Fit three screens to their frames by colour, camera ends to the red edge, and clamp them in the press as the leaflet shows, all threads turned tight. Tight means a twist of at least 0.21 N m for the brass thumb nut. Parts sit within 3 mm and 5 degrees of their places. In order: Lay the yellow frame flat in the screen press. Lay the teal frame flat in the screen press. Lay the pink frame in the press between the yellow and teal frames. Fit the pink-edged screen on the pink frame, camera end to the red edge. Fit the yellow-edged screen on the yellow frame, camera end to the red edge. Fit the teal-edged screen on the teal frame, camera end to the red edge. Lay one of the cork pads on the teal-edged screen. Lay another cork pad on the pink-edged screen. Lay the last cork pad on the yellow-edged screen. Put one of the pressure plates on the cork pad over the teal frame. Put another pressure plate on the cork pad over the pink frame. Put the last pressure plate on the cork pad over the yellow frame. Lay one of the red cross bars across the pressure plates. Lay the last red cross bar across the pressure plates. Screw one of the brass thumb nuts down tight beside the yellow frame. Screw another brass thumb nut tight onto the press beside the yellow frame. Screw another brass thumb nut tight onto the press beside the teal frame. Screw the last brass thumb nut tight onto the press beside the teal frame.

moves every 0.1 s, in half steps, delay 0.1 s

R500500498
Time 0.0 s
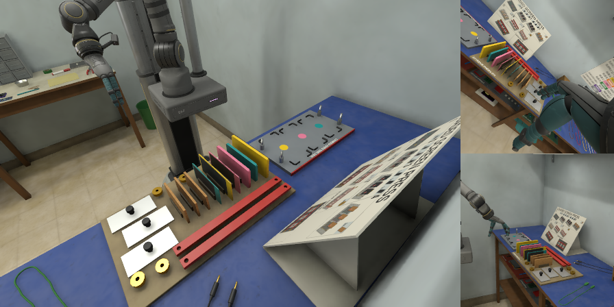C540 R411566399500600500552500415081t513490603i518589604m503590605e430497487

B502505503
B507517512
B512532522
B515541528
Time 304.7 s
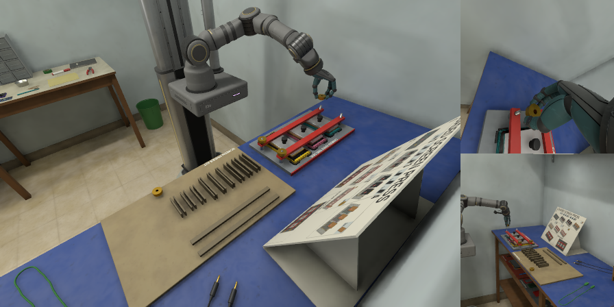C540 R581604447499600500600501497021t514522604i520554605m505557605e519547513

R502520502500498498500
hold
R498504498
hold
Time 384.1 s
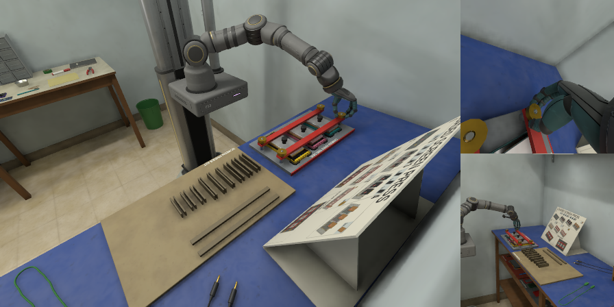C540 R595615430500600500595500469020t504523603i521553605m505556605e522551496

hold
Rt519524491
R498498500
hold
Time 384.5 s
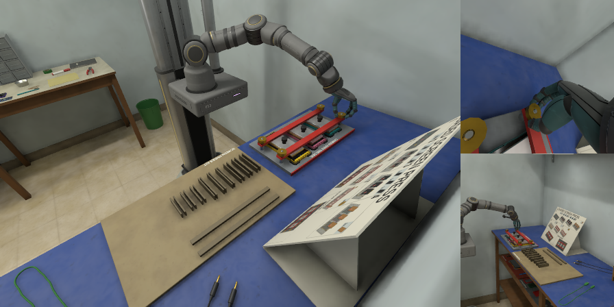C540 R595615430500600500596499472020t506522603i521554605m505556605e522551495

Rt513522493m500489496
Rt504510497i499495498m500495498
Rt493499500i501501500m501500500
Rt493498500i501502500m500501500
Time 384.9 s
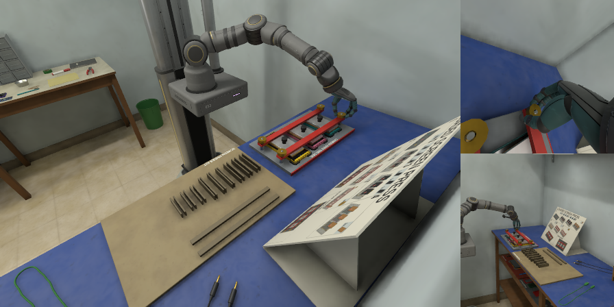C540 R595615430500600500596500471021t513522604i521554605m505557605e522551495

Rt492498500i500502501m500501500
R498498498t495498499i500503500m500502500
Rt497497499i500504500m500503500
Rt502491500i500511500m500510500
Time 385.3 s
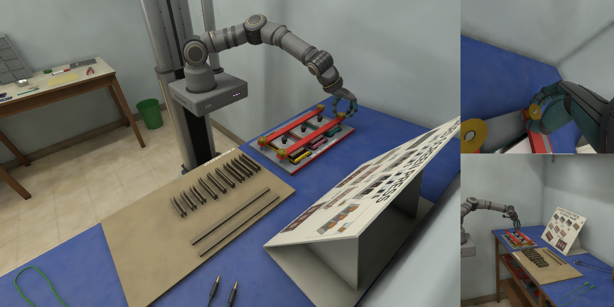C540 R595615430500600500596500470027t506519604i521557605m505560605e522551495

Rt504492501i499511500m500509500
Rt505494501i499508500m500505500
Rm500501500
Rt502499500
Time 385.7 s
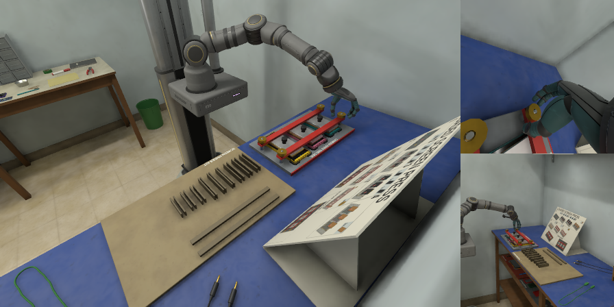C540 R595615430500600500596500470044t511511604i520568605m505567605e522551495

Rt502500500
R498484498
R498464498
R492432506
R485408519
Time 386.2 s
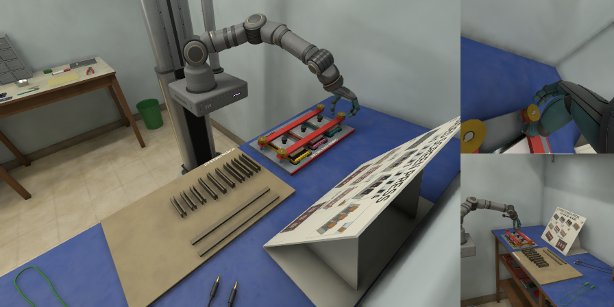C540 R595611430500600500596500471044t513511604i520568605m505567605e521548496

R470396539
R457400560e469436571
R451416566e463442578
R455430560e463454568
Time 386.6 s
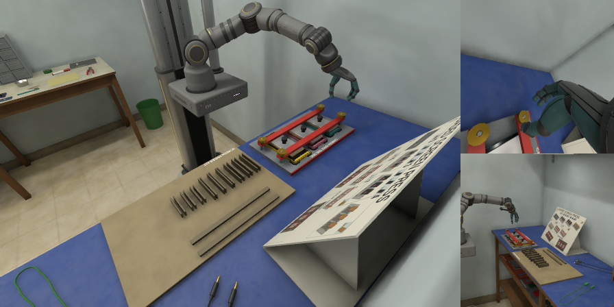C540 R590594438501600499596499471044t513511604i520568605m505567605e517537507

R464450544
R475466529
R485480517
R492488508
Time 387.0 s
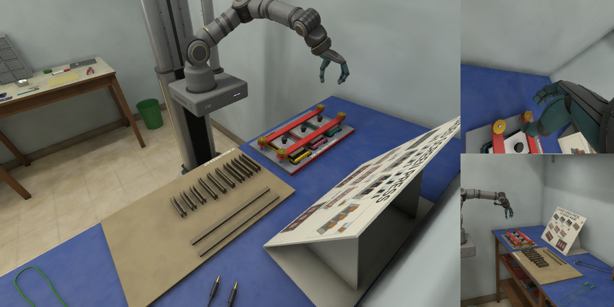C540 R584586445501600500596499470044t513511604i520568605m505567605e512532514

R494492504
hold
hold
hold
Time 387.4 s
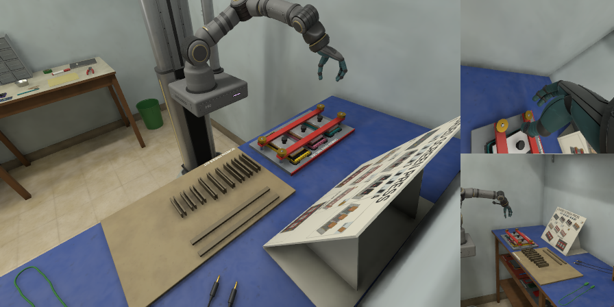C540 R583585446500600500596499470044t513511604i520568605m505567605e511532514

hold
hold
hold
hold
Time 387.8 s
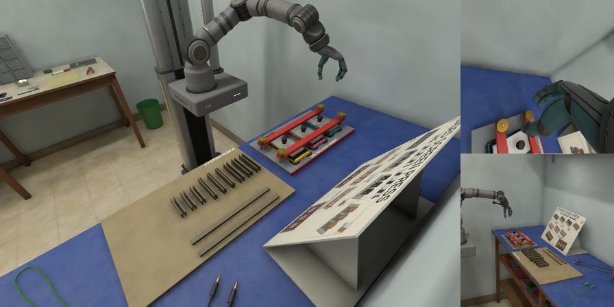C540 R583585446500600500596500470044t513511604i520568605m505567605e511532514

hold
hold
hold
hold
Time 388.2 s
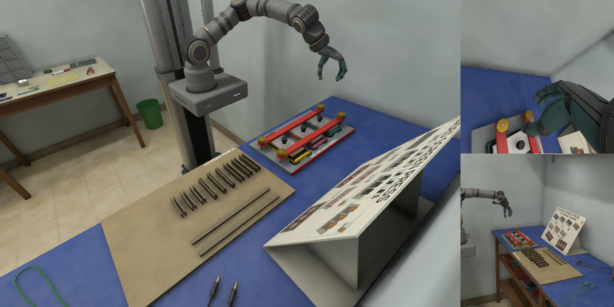C540 R583585446500600500596500470044t513511604i520568605m505567605e511532514

done
